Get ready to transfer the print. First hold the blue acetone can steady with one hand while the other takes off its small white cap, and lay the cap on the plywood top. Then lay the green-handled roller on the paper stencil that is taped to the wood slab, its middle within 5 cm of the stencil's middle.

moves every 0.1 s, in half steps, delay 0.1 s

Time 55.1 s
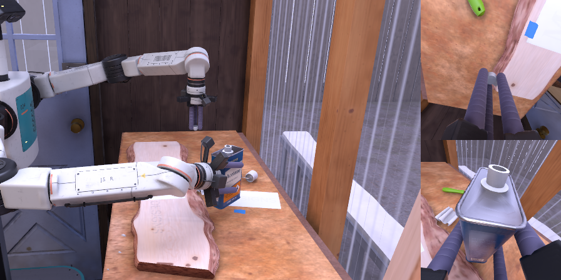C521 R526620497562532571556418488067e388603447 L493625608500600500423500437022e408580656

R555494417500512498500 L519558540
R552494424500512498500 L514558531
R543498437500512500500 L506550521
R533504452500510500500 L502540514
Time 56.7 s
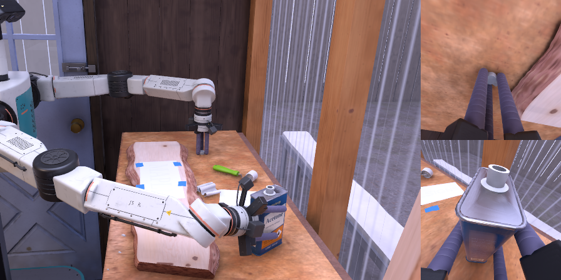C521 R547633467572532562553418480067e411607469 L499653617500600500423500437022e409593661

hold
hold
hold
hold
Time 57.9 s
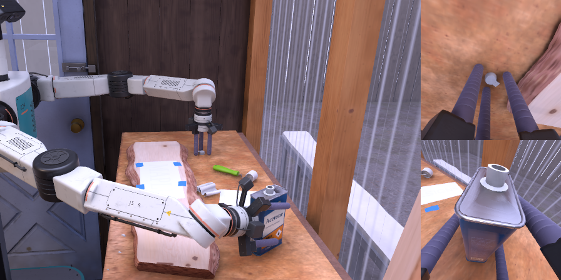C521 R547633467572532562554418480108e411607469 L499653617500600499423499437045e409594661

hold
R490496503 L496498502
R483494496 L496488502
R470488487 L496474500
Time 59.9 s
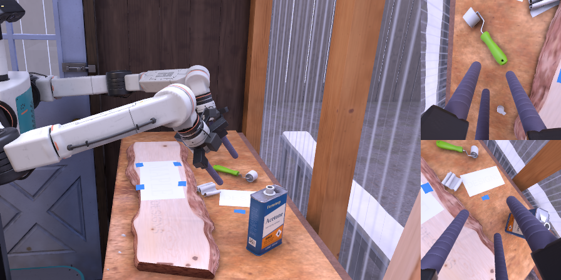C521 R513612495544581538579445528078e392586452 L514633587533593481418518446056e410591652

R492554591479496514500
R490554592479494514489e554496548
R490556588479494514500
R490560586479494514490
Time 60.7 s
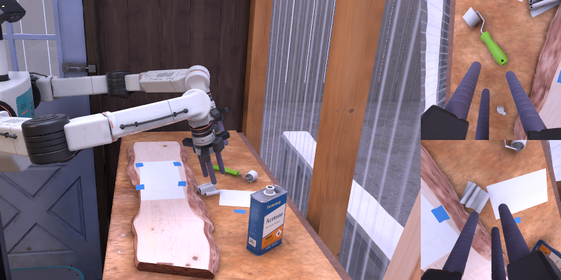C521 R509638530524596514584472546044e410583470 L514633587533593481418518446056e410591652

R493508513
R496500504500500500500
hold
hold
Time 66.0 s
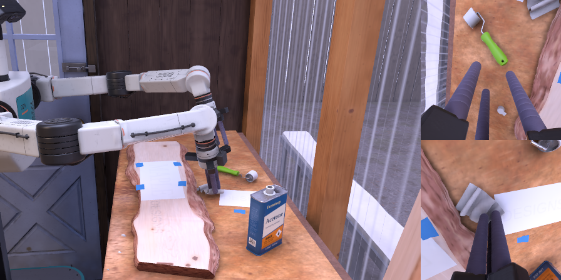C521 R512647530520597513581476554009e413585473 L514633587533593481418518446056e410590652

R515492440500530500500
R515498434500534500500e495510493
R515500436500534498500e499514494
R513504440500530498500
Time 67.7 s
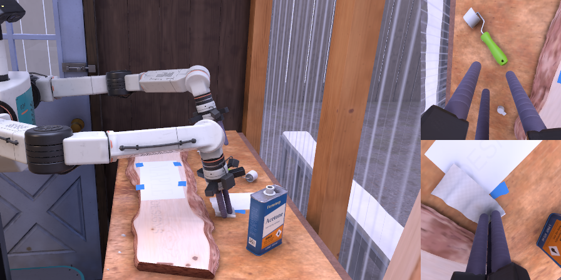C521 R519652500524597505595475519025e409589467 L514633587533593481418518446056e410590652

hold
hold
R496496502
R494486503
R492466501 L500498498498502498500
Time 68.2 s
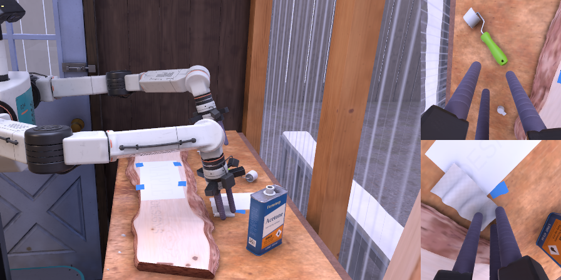C521 R518651500524597505595476519030e409588467 L514633587533593481418518446056e410591652

R486442500500502498500 L505500489498502496500
R477424495501506494505 L513504476495504491500
R468414486501510490500 L525510457492506485500
R459412478501514488510 L530520448492506483496
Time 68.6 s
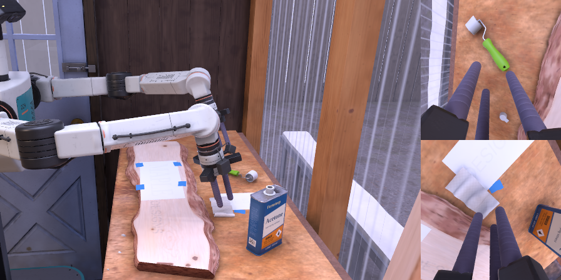C521 R514636499529596504595471515032e403583462 L518634582538590476417521448056e411593648

R455416475502518484500 L530528446492504485500
R457422475502518484505 L524528461495504489494
R459430478500516486500 L513522476497502492500
R468444486501514490500 L505512491497500494500
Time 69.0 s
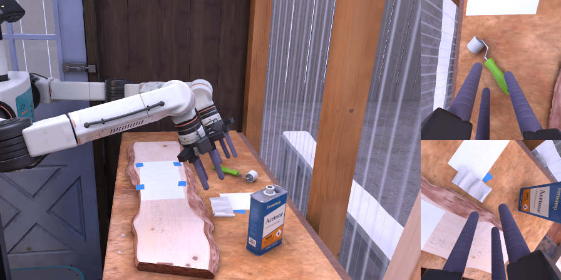C521 R505619493541591501591459503045e391581452 L524640572544586472418526449050e411598640

R479462492501508492500 L500504500
R487480495500504496500
hold
hold
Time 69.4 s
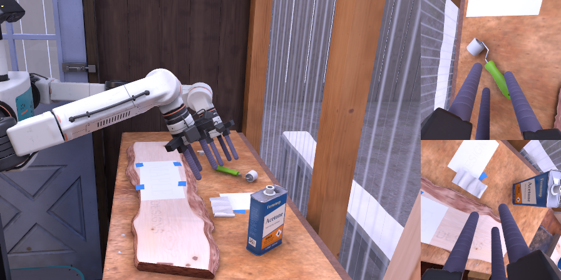C521 R502614491544590499590456498045e388580450 L524641572545585472418526449050e411599641

R498498502
hold
L496502502
L498512500500502500500
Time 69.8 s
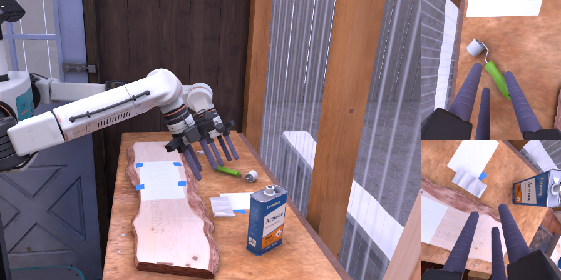C521 R502614491544590499590456499045e388580450 L524642572545585472418526449050e411599641

L500524498
L502534498
L500536498
L498526500
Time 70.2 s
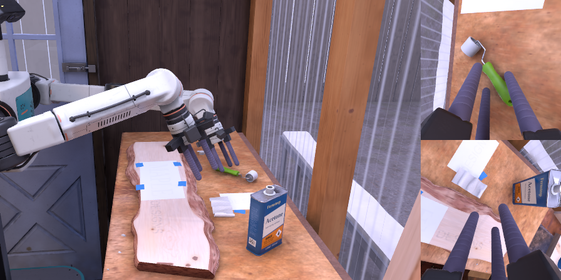C521 R503614491544590499590456499045e388580450 L525649571544585471418526450050e411602638

L496512502
L494502503
hold
hold
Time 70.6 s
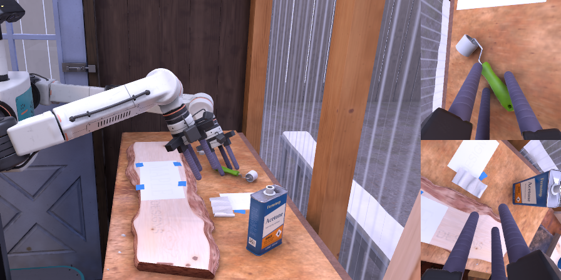C521 R502614491544590499590456499045e388580450 L525650571545585471418527450049e411603638

L496500502500500500463
hold
hold
hold
hold
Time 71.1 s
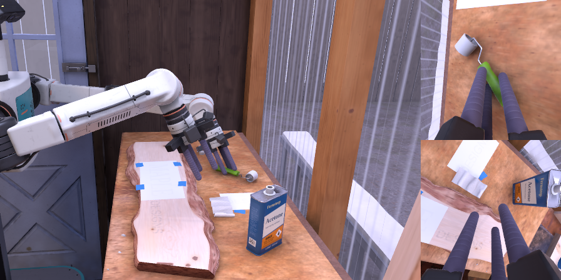C521 R503614491544590499590456499045e388580450 L526651571545585472418526450028e411603638

hold
hold
hold
hold
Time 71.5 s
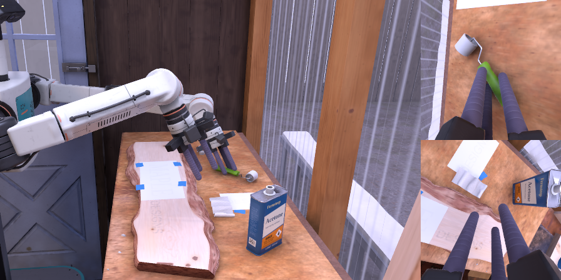C521 R502614491544590499590456499045e388580450 L526651571545585472418526450028e411603638

hold
L494496503
hold
L494496503
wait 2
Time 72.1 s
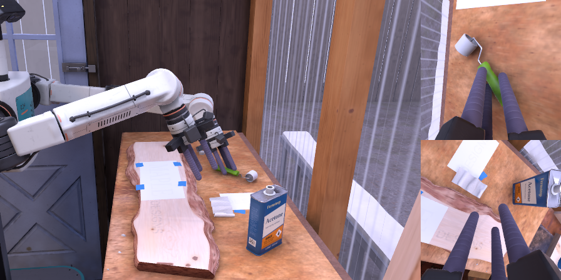C521 R502614491544590499590456499045e388580450 L525650571545585472418526450028e411603639

L494484501
L492468501
L488442499500502500500
L477426495500504500500e500474500
Re508508503 L456436485500508500500
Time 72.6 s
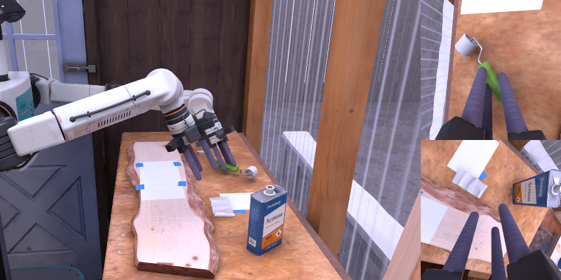C521 R503614491544590499590456499045e388580450 L524642571545585471417527451028e411598641

L435460479500512500500
L422476473500516500500
L412484466498520500500
L401494463498524502500
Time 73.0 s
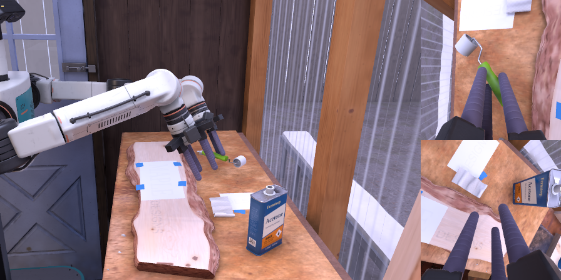C521 R503614491544590499590456499045e389581450 L510633565542584467413528459028e411599653

L397496461500526502500
L395498460500524502500
L393498458500524502500
L395498458500524502500
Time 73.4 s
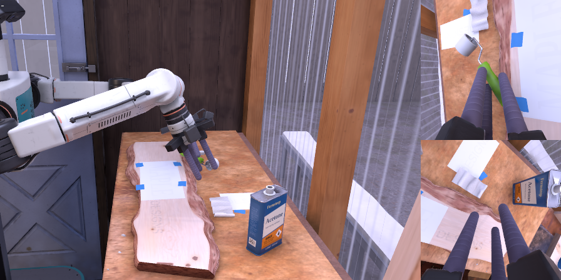C521 R502614491544590499590456499045e388581450 L488633556536584460407528475028e410600661

L397502459500524502500
L407514464500522502500
L435538477498514502500
L464550488498508502500e498542500
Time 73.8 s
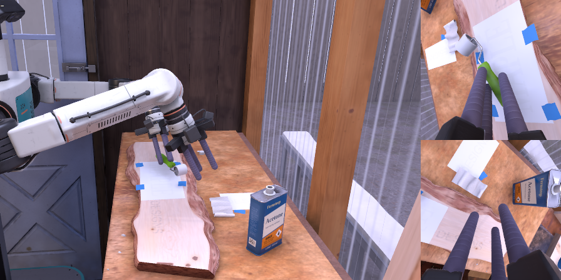C521 R502614491544590499590456499045e389581450 L468635547529585455404527491028e409603664

L483542496
L494522501
L498508502
hold
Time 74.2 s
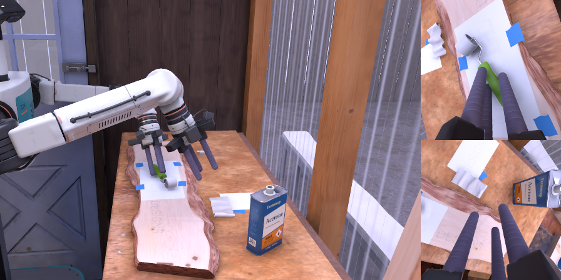C521 R503614491544590499590456499045e389581450 L465643546527585454404526493028e409608664

hold
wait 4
L498496500
hold
L498498502
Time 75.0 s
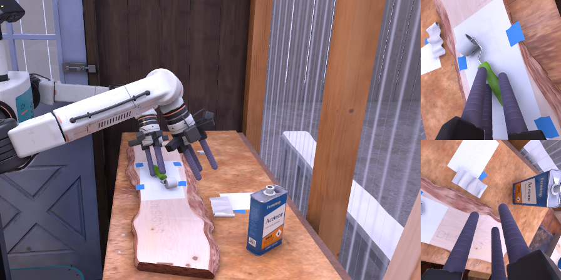C521 R502614491544590499590456499045e389581450 L465643546527585454404526493028e409608664

hold
L498498502500500500520
hold
hold
hold
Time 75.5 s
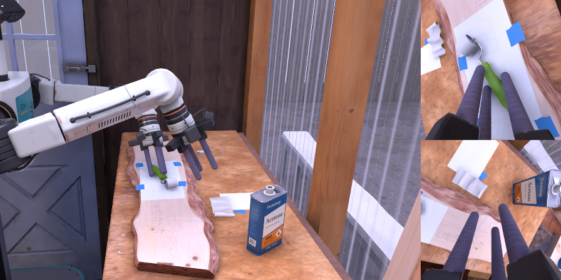C521 R502614491544590499590456499045e389581450 L465643546527585454404526493047e409608664

hold
L498492504
L497480506500500500504
L493458509
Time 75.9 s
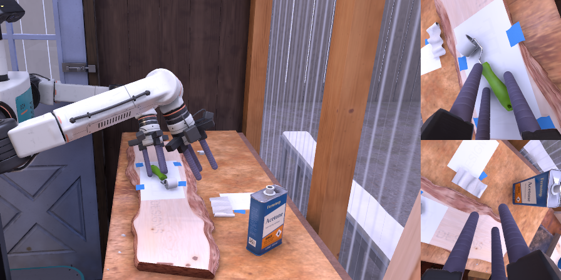C521 R503614491544590499590456499045e389581450 L465642546527585454404526493048e409607664

L488438515500500500517
L483426524
L480418533500500500512
L480420535
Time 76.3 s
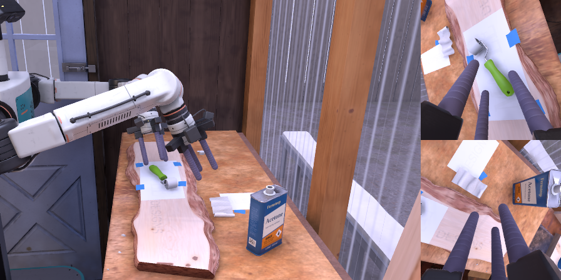C521 R502614491544590499590456499045e389581450 L463629550527585454404526492070e408598668

L479432531500500500505e494470517
L484450522e497484508
L489468513e498490504
L495484507
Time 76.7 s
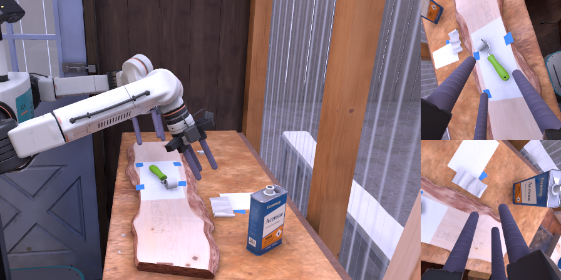C521 R502614491544590499590456499045e389581450 L459615556527585454404527492080e407593671

hold
hold
hold
hold
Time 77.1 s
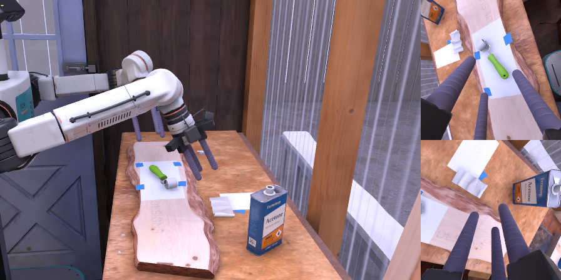C521 R503614491544590499590456499045e389581450 L459614556527585454404526492080e407593671

hold
hold
hold
hold
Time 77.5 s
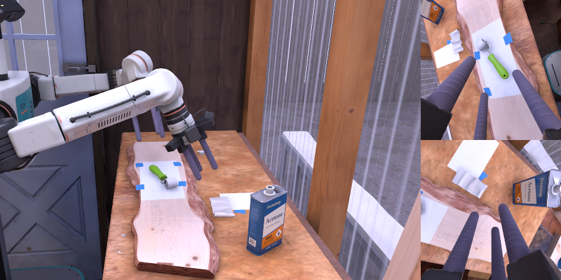C521 R502614491544590499590456499045e389581450 L459614556527585454404526492080e407593671

hold
hold
hold
hold
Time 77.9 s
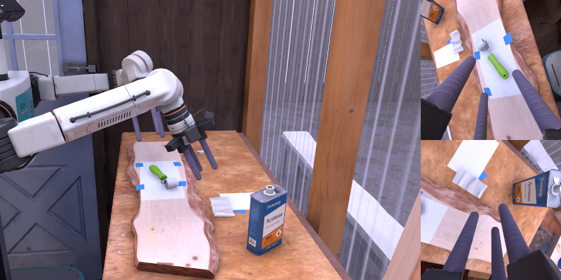C521 R502614491544590499590456499045e389581450 L459614556527585454404526492080e407593671

done
